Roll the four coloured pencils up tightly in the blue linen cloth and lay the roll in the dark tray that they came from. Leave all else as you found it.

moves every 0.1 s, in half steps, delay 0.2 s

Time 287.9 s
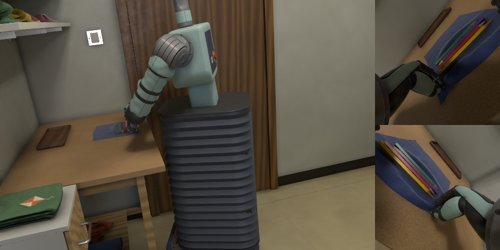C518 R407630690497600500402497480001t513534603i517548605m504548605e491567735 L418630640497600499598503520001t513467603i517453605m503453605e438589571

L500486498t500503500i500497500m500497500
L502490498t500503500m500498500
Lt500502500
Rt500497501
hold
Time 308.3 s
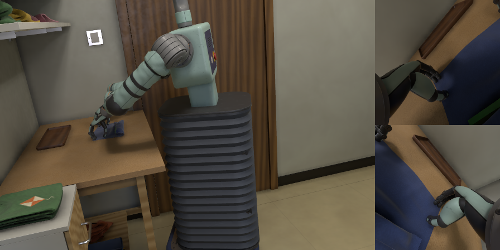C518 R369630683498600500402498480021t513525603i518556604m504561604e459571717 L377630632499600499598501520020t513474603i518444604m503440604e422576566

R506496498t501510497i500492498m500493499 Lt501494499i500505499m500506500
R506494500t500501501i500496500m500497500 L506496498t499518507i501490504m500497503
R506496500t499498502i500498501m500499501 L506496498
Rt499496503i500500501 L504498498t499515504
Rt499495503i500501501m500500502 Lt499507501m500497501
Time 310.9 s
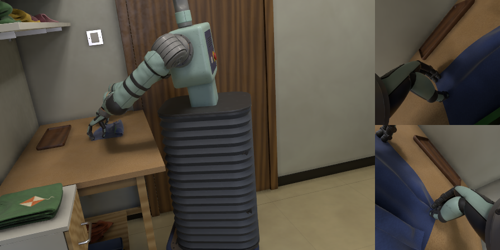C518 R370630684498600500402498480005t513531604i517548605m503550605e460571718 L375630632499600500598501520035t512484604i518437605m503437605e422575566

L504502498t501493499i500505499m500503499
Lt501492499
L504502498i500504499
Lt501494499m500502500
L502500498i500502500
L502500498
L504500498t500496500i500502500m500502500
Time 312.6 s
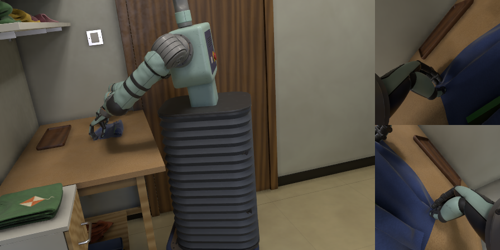C518 R370630684498600500402498480005t513531604i517548605m503550605e460571718 L376630632499600499598501520013t513471603i518447604m504445604e423576566

Lt500498500i500502500m500501500
Lm500501500
Lm500502500
Lt500498500i500502500
hold
Lm500502500
Lt500498500i500502500
hold
Li500503499m500501500
Lt500498499m500502500
Rt500501499i500499499m500499500 Lt500495498i499505498m500503499
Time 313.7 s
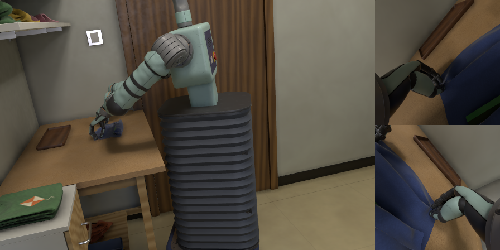C518 R370630684498600500402498480005t513531604i517548605m503550605e460571718 L376630632498600499598502520005t514467603i518451604m504449604e423576566

Rt501511496i500493497m501496499 Lt501486494i499509496m500506498
Rt502521491i500487494m501492497 Lt502479489i499515494m500508497
Rt503525487i499484492m501491496 Lt503479489
Lt503479489i500515494
Lt503478488i500516493m500504498
Rm500493497 Lt503479489m501505498
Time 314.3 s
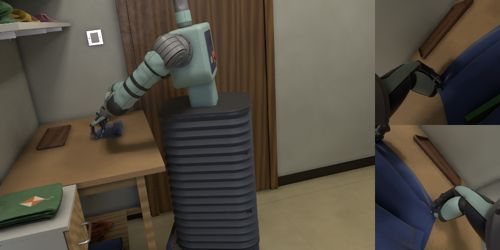C518 R370630684498600500402498480000t513537602i519544603m504545603e460571718 L376630632499600499598502520000t513464602i517453604m503455603e423576566

Lt503479489i497515493m501506498
Li501517492
Ri497487494
Lt505478488i501518491
Rt504520489 Lm500508496
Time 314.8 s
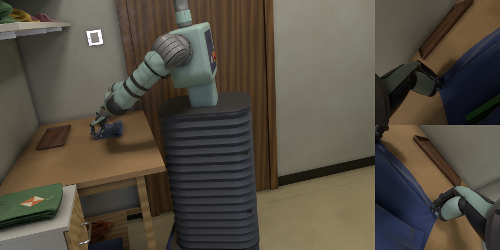C518 R370630684498600500402498480000t513539601i519542603m504545604e460571718 L376630632498600499598502520000t512462602i517453605m504454604e423576566

hold
R502498498m500492497 L500496498
R502492498t504520489i497487493 L502492498
R502486500m500491496 L502484498
R502478500t504519490i497486493 L502478498
R502478498 L502478496
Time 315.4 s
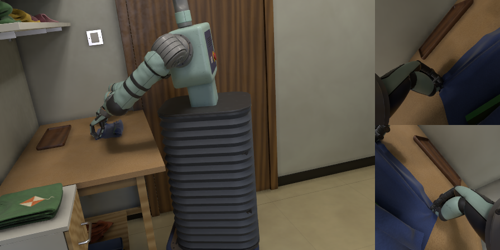C518 R370629684498600500402498480000t512542600i519541603m503546605e460570719 L376629632499600499598501520000t511461602i517454604m504454604e423576566

R500486496m502491495
Ri498487493m502490495
R502496498t505518489 L500498498
hold
L502496498
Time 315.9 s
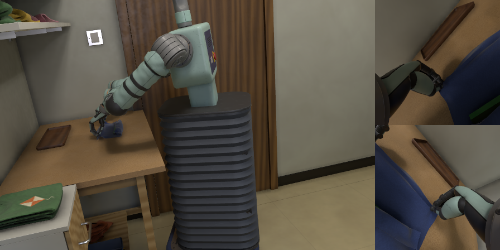C518 R370626684498600500402498480000t511543601i518539603m503546605e460569719 L376626632499600500598501520000t511461602i517454604m504454604e422576565

hold
R504492498 L506490498
R512480500 L514476500
R520470500 L522464502e498498500
R524468502 L532460505
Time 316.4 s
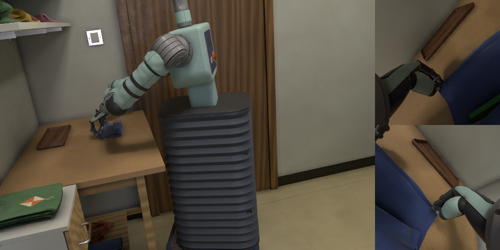C518 R371624684498600500402498480000t511543601i517539603m503545605e460569720 L377624633499600499598501520000t511461602i517454604m504454604e422576565

R528472503 L538462507
R532476503 L542466507
R536480505 L546472509
R540486507 L552480509500498502500
R542490507500500502500 L552486509e522518512
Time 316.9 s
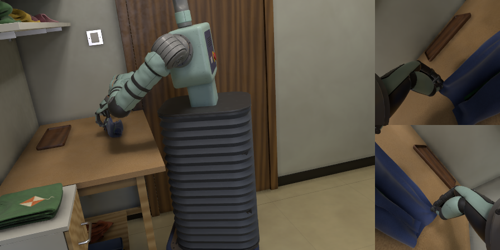C518 R379618685498600500402498480000t511543601i517539603m503545605e467566726 L387615635499600500598501520000t511461602i517454604m504454604e425579566

R542494507 L552494509498500502500
R540500505 L550502509
R536506505 L546510507500500502500
R528508505 L538512505
R516504500 L520506500
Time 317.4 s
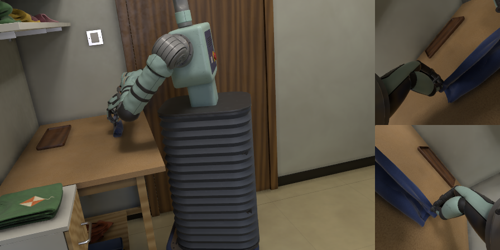C518 R390618687497600500402497480000t511543601i517539603m503546605e476565731 L401615638496600500598504520000t511461602i517454604m504454604e433585569

R506498498500498500500
hold
R500498498500500500500
hold
R502496498
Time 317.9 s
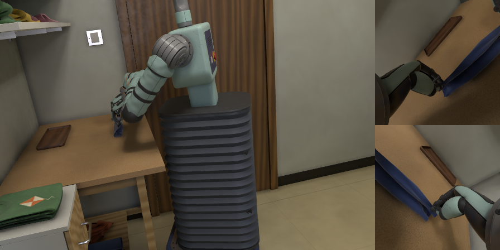C518 R391619688497600500402497480000t511543601i517539603m503546605e477565732 L403616638496600499598504520000t511461602i517454604m504454604e435587570

R508500500500500502500 L508502500
R516508502 L518514502500500502500
R522514502500500502500 L526522503
R524516502500500504500 L526526503500500504500e504504500
R520518500498500504500 L520526500
R516520500498500504500 L514526500498500504500
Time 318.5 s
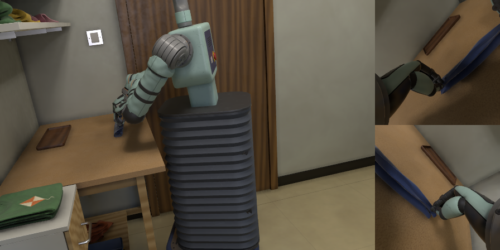C518 R395622689495600499402495480000t511543601i517539603m503546605e482566733 L407620639495600499598505520000t511461602i517454604m504454604e437588570

R512522500 L510526500
R510520500500500504500 L508526498500500502500
R508516498 L504518496500500502500
R504506498 L502508498500500502500
hold
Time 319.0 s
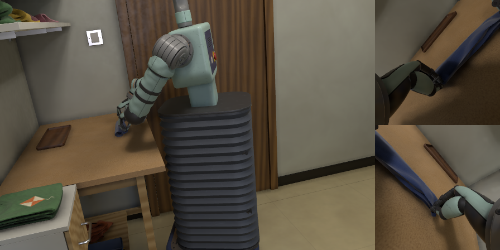C518 R398628689492600498402492480000t510543600i517539603m503544604e486570732 L410628640492600498598508520000t511461602i517454604m504454604e437589570

hold
hold
hold
L502496498
hold
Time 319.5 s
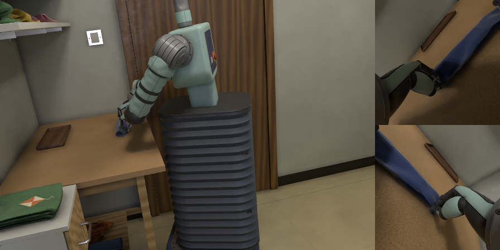C518 R398629689492600498402492480000t511543600i517538603m503544604e486570732 L410629640491600498598509520000t511461602i517454604m504454604e437589570

L502496498
hold
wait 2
Rt504510494i499494496m501496497 Lt504486493i500512495m500504498
Rt503493501i500507501m500505500 Lt502502500i500500499m500496500
Rt503480504i501514502m500511501 Lt501515503i500490501m500489501
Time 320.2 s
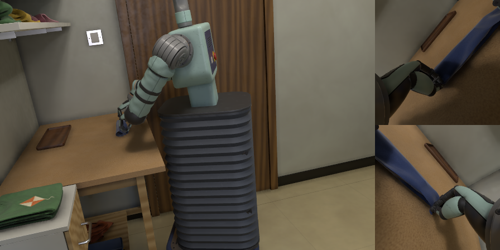C518 R398629689492600498402492480000t510543600i517539603m503544604e486570732 L410628640491600498598509520000t511461602i518454604m504454604e437589570

Rt503479504i500517503m500512501 Lt501518503i499488501m500489501
Ri501515503 Lt501516502
Rt501492501 Lt500507500i500496500
Lt500502500
L502496498t500501500i500499500m500499500
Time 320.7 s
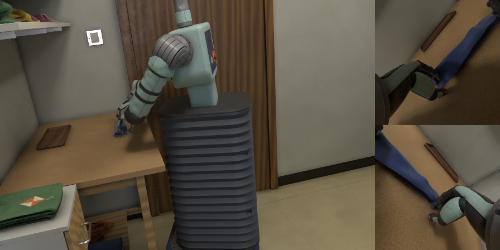C518 R398629689492600498402492480022t512522604i517556605m503557605e486570732 L410628640491600498598509520024t513479604i517442605m504442605e437589570

R502486498t500494500i500507500m500506500 L502486498t500506500i500494500m500494500
R502474498t500499500i500502500m500502500 L502474498t500502500i500498500m500498500
R500462498t500494500i500506500m500506500 L500464498t500507500i500494500m500494500e498498504
R500456496t500494500i500506500m500506500 L500458498i500495500m500495500e498496504
R490464492502500496500t500494500 L486466498502500496500
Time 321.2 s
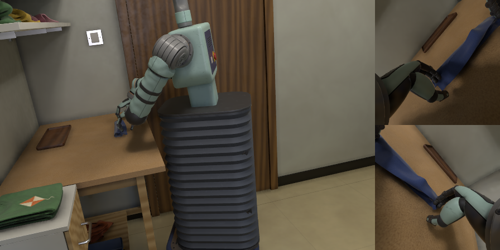C518 R398624689492600498402491480030t512518604i518561606m503561605e486567733 L410624640492600498598509520032t513483604i518438605m504438605e438589570

R478478486502500492500 L472478497502500492500
R472484481502500488500 L464484495502500490500
R474484481502500488500 L464486495502500488500
R484488488 L478488498
hold
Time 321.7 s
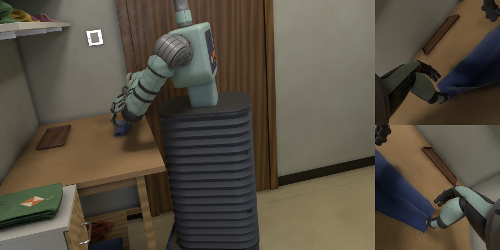C518 R393618686499600500402499480042t512512604i518566606m503567605e477565732 L403618639499600500598501520041t513487604i518434605m504434605e434585570

hold
hold
R509496468t500498500i500502500m500502500 L505494460t500502500i500498500m500498500
R513496438t500492500i500507500m500507500 L506490424t500507500i500494500m500494500e505522434
R516494424t500488500i500512500m500512500 L506488412t500506500i500494500e508522424
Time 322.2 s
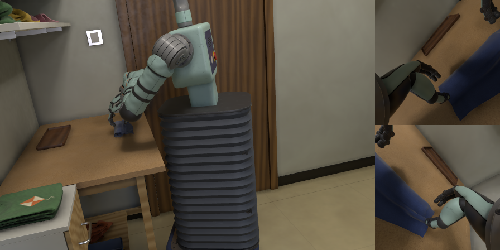C518 R393618683500600500402500480043t512512604i518567606m503567605e475566731 L402617636500600500598500520042t513488604i518433605m504433605e434587567

R517494426 L508488412e513520426
R517496428m500505500 L510486414e517516428
R517496434 L508488420e515510432
R511496460 L505492450e509504458
R504496486 L502496482
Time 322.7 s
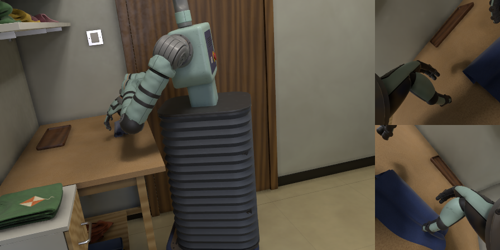C518 R397617664500600500402500480066t512500604i518578606m503578605e471573723 L404614614500600501598500520053t513494604i518428605m504428605e437591547

hold
hold
hold
R502496500500502500500 B500500501
R504496502 B500500502
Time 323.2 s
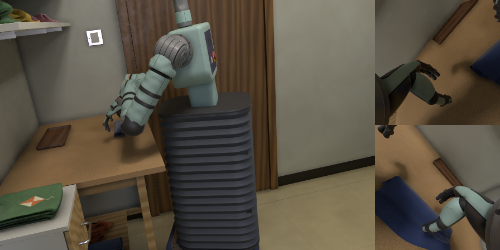C518 R397617663500600500402500480066t512500604i518579606m503578605e470574723 L404614612500600500598500520053t513494604i518428605m504428605e438592545

R504498504 B500500503
R506498506500502500500 B500500505
R508498510 B500500507
R508498510500504500500 B500500508
R508496512 B500500509
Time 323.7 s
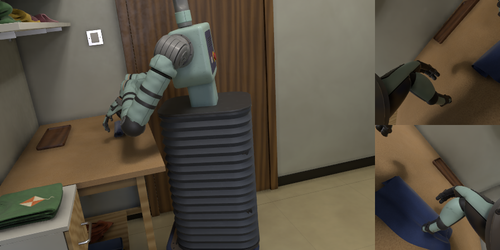C518 R397617663500600500402500480066t512500604i518579606m503578605e470574723 L404614610500600500598500522053t513494604i518428605m504428605e439592544

R510496514500504500500 B500500511
R512498516500506500500 B500500512
R512498518500506500500 B500500513
R514496520502506500500 B500500515
R514496522502506500500 B500500516
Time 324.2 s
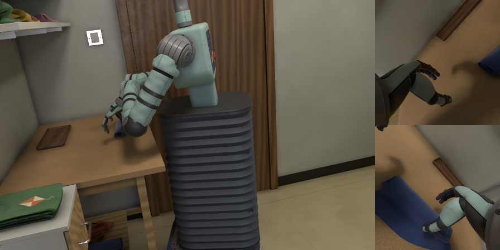C518 R397617663500600500402500480066t512500604i518579606m503578605e469573724 L404614606500600500597500526053t513494604i518428605m504428605e442592541

R516498522500506500500 B500500517
R516498524500508500500 B500500518
R515496526500508500500 B500500519
R517496528500508500500 B500500519
R517498528500508500500 B500500520
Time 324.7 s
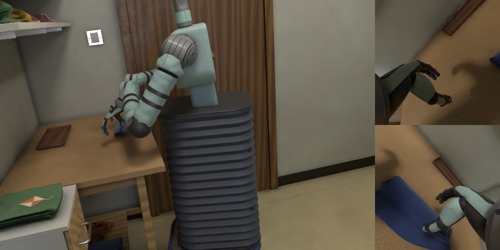C518 R397617663500600500402500480066t512500604i518579606m503578605e466571726 L404614599500600500595500532053t513494604i518428605m504428605e446592537

R517498528500508500500 B500500522
R519498530500508500500 B500500522
R519496532502510500500 B500500522
R519496532502510500500 B500500523
R521498532500510500500 B500500524
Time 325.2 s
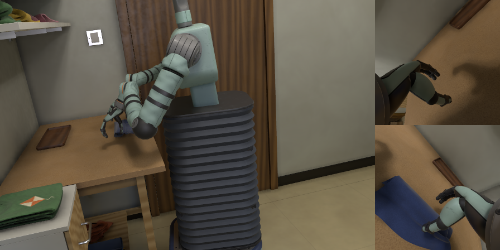C518 R397617663500600500402500480066t512500604i518579606m503578605e463568728 L405614591500600500592500540053t513494604i518428605m504428605e452591533

R521498532500510500500e522478520 B500500524
R521496532500510500500 B500500524
R521496534500508500500 B500500524
R521498534502508500500 B500500525
R519498534502510500500 B500500525
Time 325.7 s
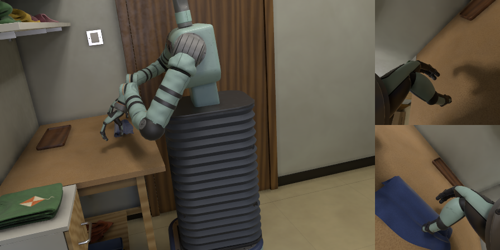C518 R398617663500600500402500480066t512500604i518579606m503578605e459562730 L407614582500600500588500548053t513494604i518428605m504428605e459592529

R519496532500510500500 B500500524
R519496532500510500500 B500500523
R521498532500510500500 B500500523
R521498532500510500500 B500500523
R519498532502510500500 B500500523
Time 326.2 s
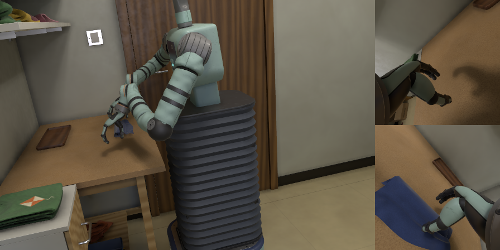C518 R397617663500600500402500480066t512500604i518579606m503578605e455556731 L410614573500600500583500556053t513494604i518428605m504428605e467592525

R517496530502508500500 B500500523
R519496528500508500500 B500500522
R517496528500508500500 B500500520
R517498528500508500500 B500500519
R517496526500508500500 B500500519
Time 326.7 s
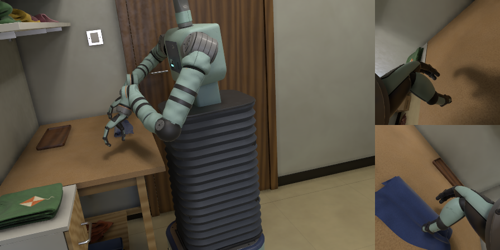C518 R397617662500600500402500480066t512500604i518579606m503578605e450549731 L414614565500600500578500563053t513494604i518428605m504428605e474592522

R518496524500508500500 B500500518
R514498522502506500500 B500500517
R514498522502506500500 B500500516
R514496520500506500500 B500500515
R514496518500506500500 B500500513
